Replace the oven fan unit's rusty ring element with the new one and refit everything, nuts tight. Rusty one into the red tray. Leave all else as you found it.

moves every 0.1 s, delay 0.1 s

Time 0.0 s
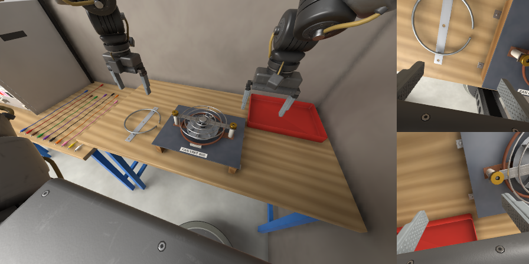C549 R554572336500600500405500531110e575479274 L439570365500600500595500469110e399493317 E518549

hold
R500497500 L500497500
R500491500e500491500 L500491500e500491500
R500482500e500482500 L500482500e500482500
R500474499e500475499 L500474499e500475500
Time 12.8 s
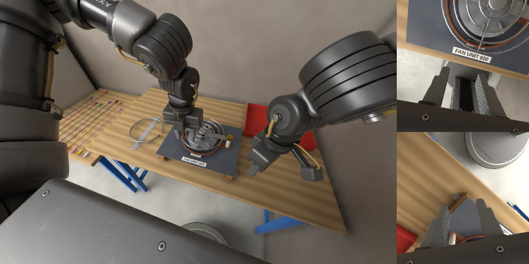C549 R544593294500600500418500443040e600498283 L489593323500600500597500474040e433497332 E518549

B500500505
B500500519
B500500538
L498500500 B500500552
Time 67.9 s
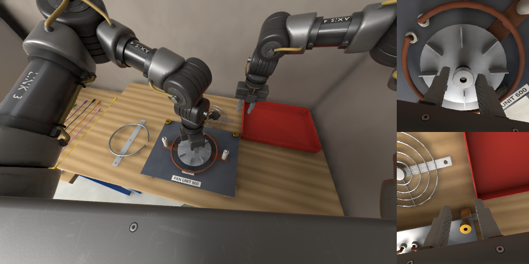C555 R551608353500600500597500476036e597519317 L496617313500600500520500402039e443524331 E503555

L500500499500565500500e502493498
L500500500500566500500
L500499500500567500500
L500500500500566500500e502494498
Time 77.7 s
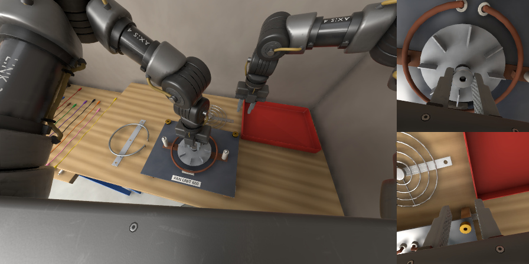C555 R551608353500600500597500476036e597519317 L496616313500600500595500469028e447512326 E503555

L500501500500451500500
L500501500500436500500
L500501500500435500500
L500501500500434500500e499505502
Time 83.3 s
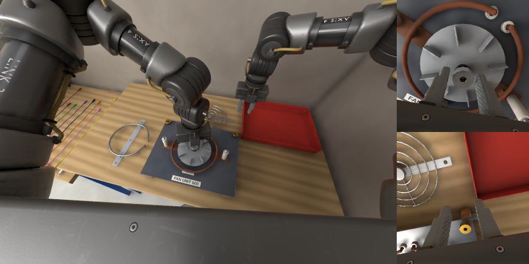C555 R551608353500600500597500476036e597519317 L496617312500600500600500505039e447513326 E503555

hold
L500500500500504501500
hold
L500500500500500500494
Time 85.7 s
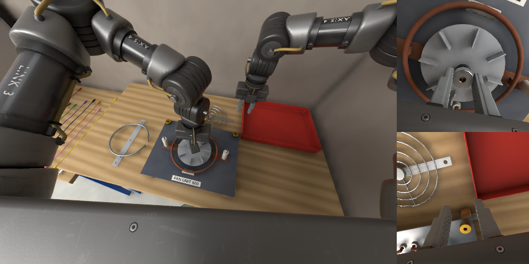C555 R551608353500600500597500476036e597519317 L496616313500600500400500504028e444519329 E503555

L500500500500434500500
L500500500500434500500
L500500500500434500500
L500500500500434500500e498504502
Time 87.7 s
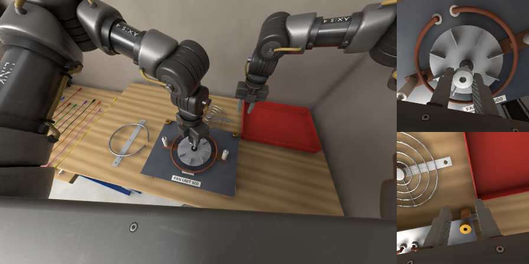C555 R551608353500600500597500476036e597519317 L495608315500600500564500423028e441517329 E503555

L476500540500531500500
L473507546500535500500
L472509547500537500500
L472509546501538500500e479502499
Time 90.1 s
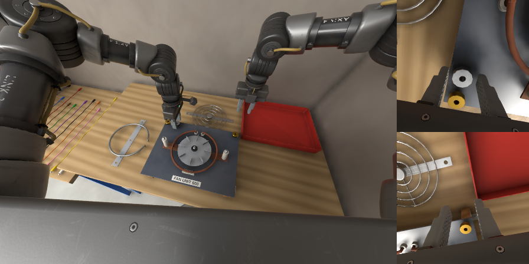C555 R551608353500600500597500476036e597519317 L475624348500600500477500403042e423527331 E503555

L513475477e506478494
L521481466e513482496
L525488458
L528493454
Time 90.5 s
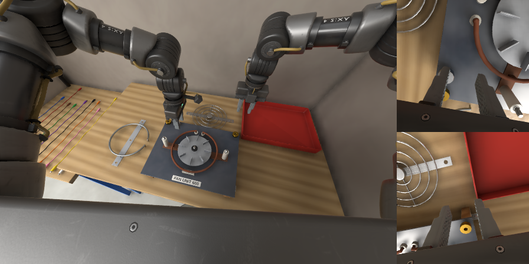C555 R551608353500600500597500476036e597519317 L482614336500600500477500403039e427519329 E503555

L528494454
L527494455
L525494457
L520496466
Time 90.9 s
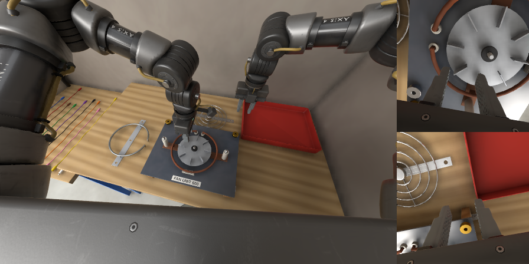C555 R551608353500600500597500476036e597519317 L491612321500600500477500403039e435517329 E503555

L515497476e520495497
L508499488e512495497
Le504497499
L499500499
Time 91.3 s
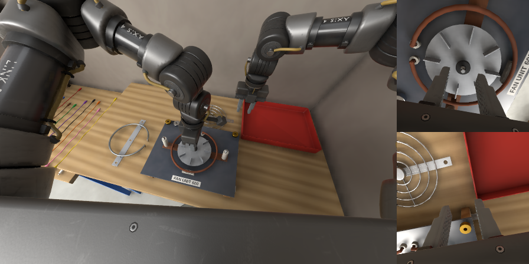C555 R551608353500600500597500476036e597519317 L496611313500600500477500403039e444515328 E503555

hold
hold
L500510500
L500520501
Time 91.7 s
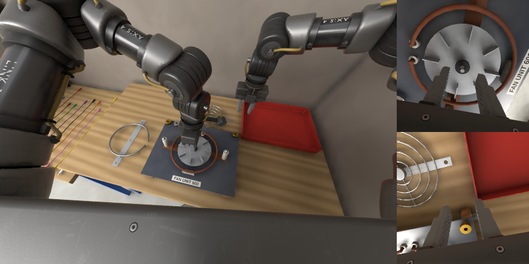C555 R551608353500600500597500476036e597519317 L496612312500600500477500403039e444515328 E503555

L500523501
L499518501
L500510500
L500504499500500500481
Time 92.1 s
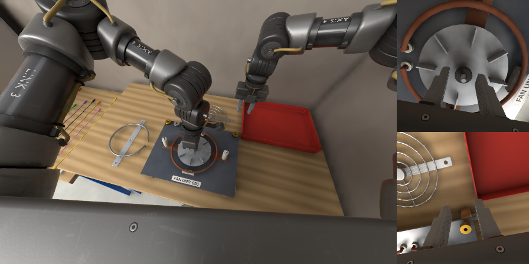C555 R551608353500600500597500476036e597519317 L496620312500600500477500403039e445521330 E503555

hold
hold
hold
hold
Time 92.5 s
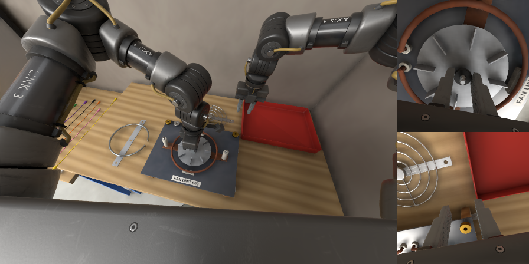C555 R551608353500600500597500476036e597519317 L496620312500600500477500403025e445522330 E503555

hold
L500500500500500500494
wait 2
L500489500
L499478501
L494469505
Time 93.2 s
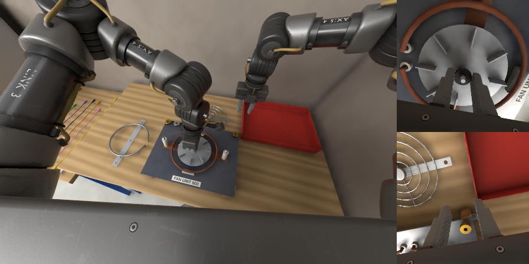C555 R551608353500600500597500476036e597519317 L496618313500600500477500403025e445522330 E503555

L487470511
L477481522
L468495532
L461506538e459504499
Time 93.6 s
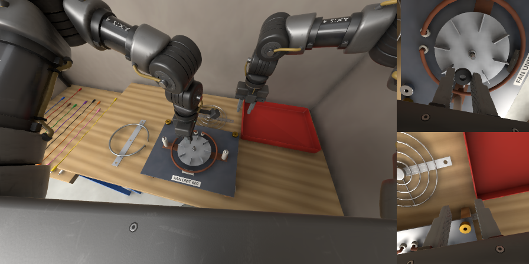C555 R551608353500600500597500476036e597519317 L490608319500600500477500403025e437514328 E503555

L459511540
L465520534
L474529525
L486534514
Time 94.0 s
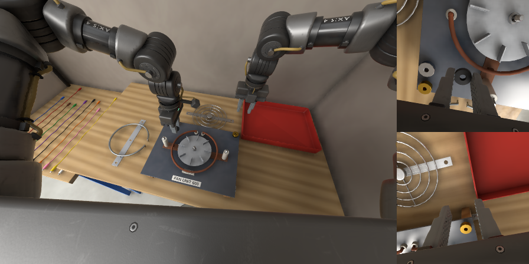C555 R551608353500600500597500476036e597519317 L476614333500600499477499403025e422517328 E503555

L495532506501500500500
L499524501
L500515499
hold
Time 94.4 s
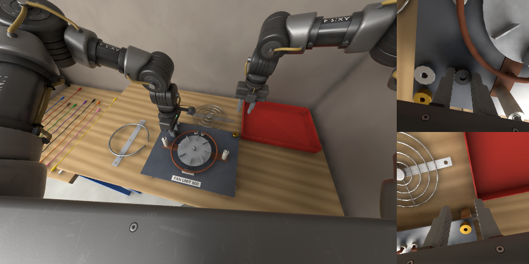C555 R551608353500600500597500476036e597519317 L473625335500600500477500403025e419527330 E503555

L500502500500500500515
L500500500
hold
hold
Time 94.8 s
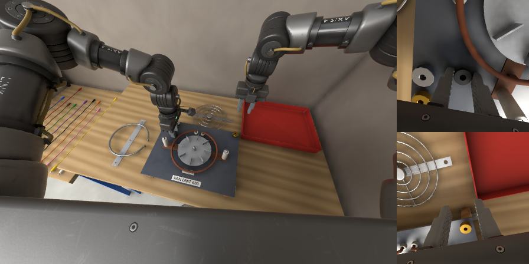C555 R551608353500600500597500476036e597519317 L473626335500600500477500403035e420528331 E503555

hold
hold
R495499491 L500489499
R490499480 L500478500e499481495
R483497466 L500465500501501500500
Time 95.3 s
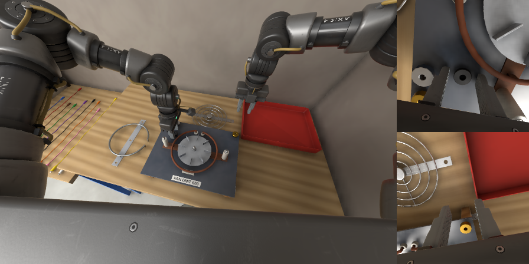C555 R550608351500600500597500476036e597519316 L473624335500600500477500403040e419525330 E503555

R479497456 L499460498500504500496
R475496450e495493499 L498464494500515500500
R474497449e490492500 L496476490500527500500
R473497449 L493487486500541500500
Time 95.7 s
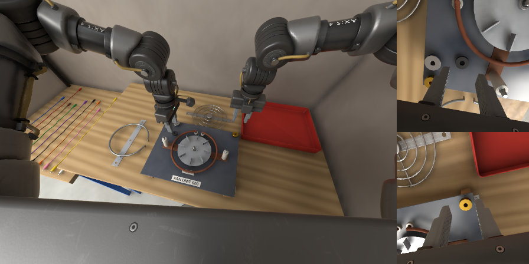C555 R543607337500600500597500476036e597518317 L473611335500600500469500405037e417517327 E503555

R474497449 L491493483500550500500e493488493
R474496450 L491495481500556500500e493487493
R476497453 L491495480500557500500e493490494
R480498461 L491495480500557501500e492493495
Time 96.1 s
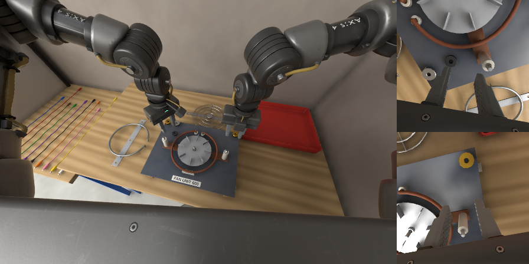C555 R533606317500600501597500476036e590514317 L470607328500600500419500441036e415511324 E503555

R486498472 L491496481500554501500e493494495
R493499485 L493497485500543500500e494495495
L496497490500532500500
L498498495499517500500
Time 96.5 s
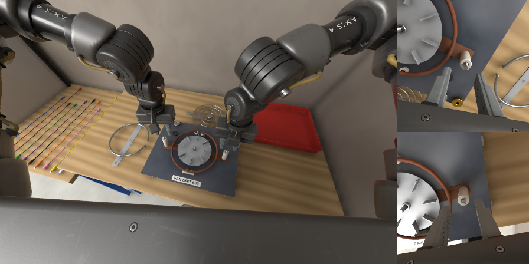C555 R527605305500600500597500476036e582512318 L466605321500600501401500513036e411508322 E503555

hold
L500500499
L500500499500500500500
hold
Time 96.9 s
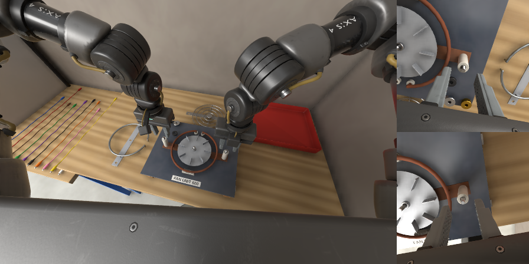C555 R527605305500600500597500476036e582512318 L466605320500600500403500523036e411508321 E503555

R500505500 L500505500
R500513500 L500514501
R500524500 L500524501
R500531501 L500531501
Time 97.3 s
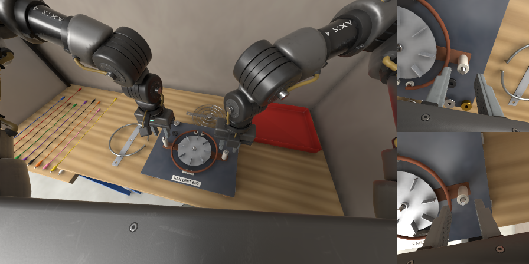C555 R527607305500600500597500476036e581514320 L466607320500600500403500523036e411510323 E503555

R500530501 L500530501
R500522500501499500500 L500523500
R500513499 L500513500
hold
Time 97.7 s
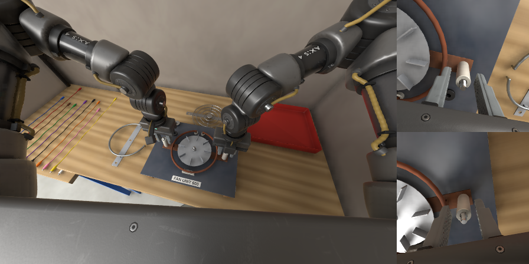C555 R527618305500600500597500477036e579523322 L466618320500600499403500523036e413519326 E503555

R500501499500500500478 L500500499501500500478
hold
L500500500
hold
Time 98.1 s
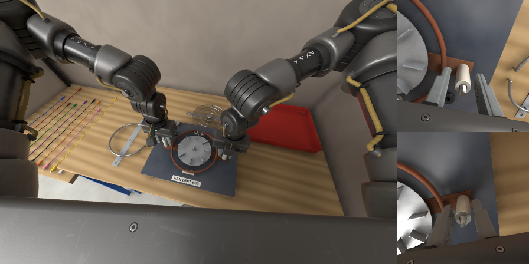C555 R527619305500600500597500477022e579525323 L466619320500600500403500523035e414520327 E503555

hold
hold
R500499500500500500493 L500500500500500500493
R500499500500500500504 L500500500500500500504
hold
R500500500
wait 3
R500488500 L500490500
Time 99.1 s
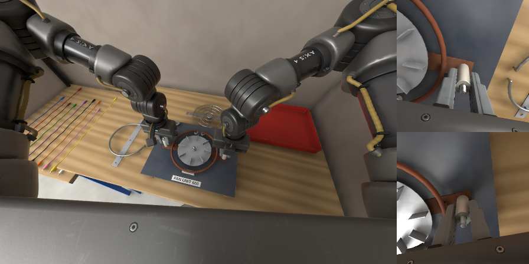C555 R527619305500600500597500477019e579525323 L466619320500600500403500523019e413520327 E503555

R500475500 L500479500e498480492
R500458500e508461486 L500464500e495468486
R501450500e511456481 L500455500
R503454503e514462481 L499453500
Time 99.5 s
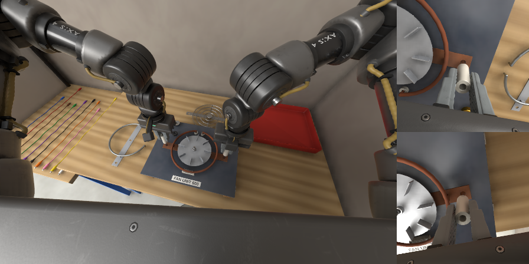C555 R527608305500600500597500477019e580517321 L466610320500600500403500523019e412514324 E503555

R508469507 L498461502
R517493515 L496479510
R524514523 L494497519
R527532525 L490515529
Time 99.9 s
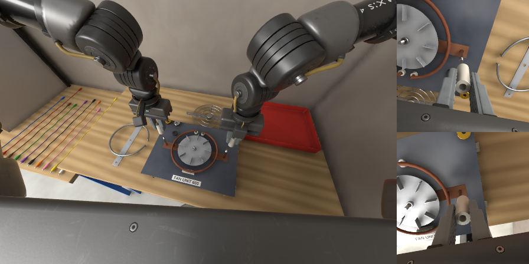C555 R531599309500600500597500477019e587507316 L465597322500600501403500523019e409503319 E503555

R524541523 L487526535
R515542513 L488536530
R506538505 L491541520
R500526500e496519507 L496538508e504525512
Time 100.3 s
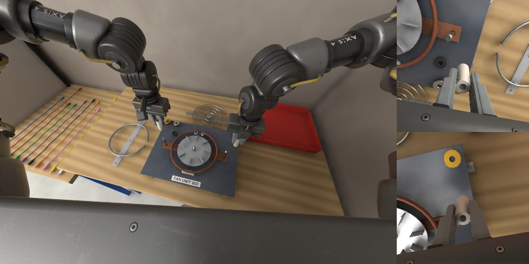C555 R539614316500600500597500477019e595520318 L460608333500600499403500523019e406511321 E503555

R499515499e496510504 L499531502
R500506499e499504502 L501521499
Re501503501 L500512499
R500500500
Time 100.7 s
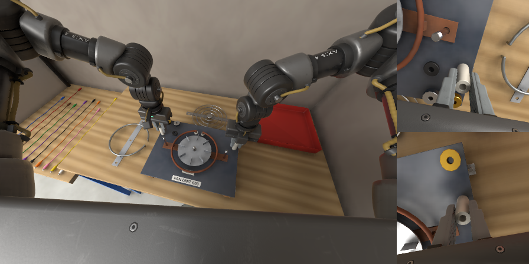C555 R539620316500600500597500477019e594526320 L460620335500600500403500523019e407520325 E503555

R500500500500500500517 L500501500500500500517
L500500500
hold
hold
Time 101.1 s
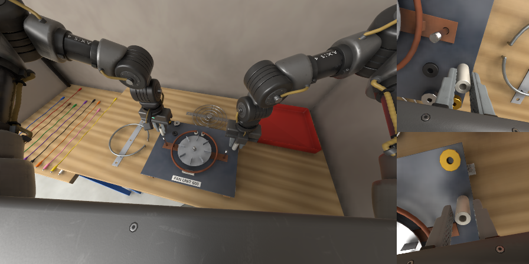C555 R539620316500600500597500477036e594527320 L460621335500600500403500523035e408521326 E503555

hold
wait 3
R500491500 L500491500
R499481500 L500481500500499500500
R495470499 L498470501500495500500
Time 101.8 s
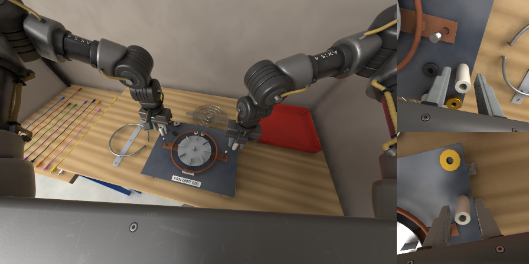C555 R539619316500600500597500477036e594526320 L460620335500600500403500523036e407520325 E503555

R489467498500500500496e492471492 L495466502500490500500
R475473497 L490472507500478500500
R463485496 L485484511500467500500
R452496496 L479495515500456500500e485500494
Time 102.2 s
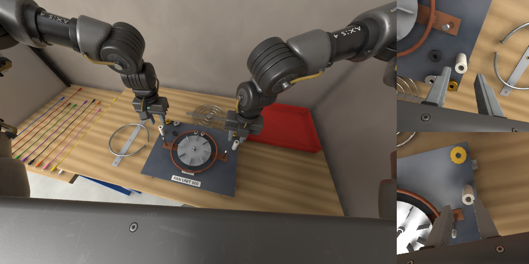C555 R535608316500600501597500477032e591516318 L458608336500600500400500509036e404513322 E503555

R447501497 L476500518500450500500e484504495
R445503496 L475503518500447500500e483507496
R447503495 L476503517500447500500e483508496
R451503494 L477502517500448500500
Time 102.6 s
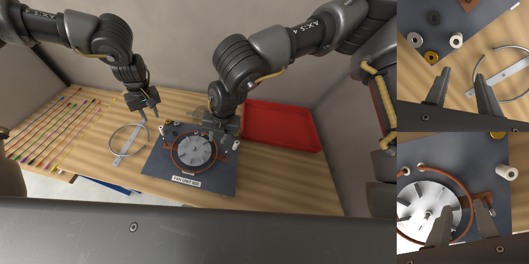C555 R515607314500600500597500477032e572515321 L450607342500600500415500448036e398514319 E503555

R457504495 L478501516500451500500
R470508497 L483501513500461500500
R483511499 L488501509500473500500
R494509500 L495501505500485500500
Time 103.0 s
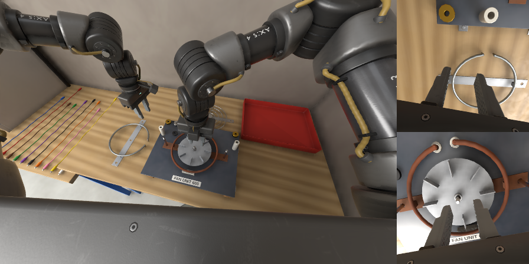C555 R498609312500600500597500477032e554517321 L441608349500600500465500406036e393518318 E503555

hold
hold
L500499499
hold
